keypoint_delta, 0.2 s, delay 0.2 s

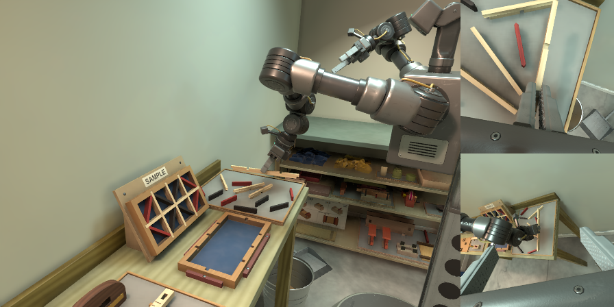R 432 58 1301, -80 58 -19, 9 42 90, 110. L 140 434 1114, -47 87 14, 29 0 96, 7. Camera 509, 1 32 95, 100 -2 0

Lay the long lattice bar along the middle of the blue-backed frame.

R500500500 L472500433487500457503500468
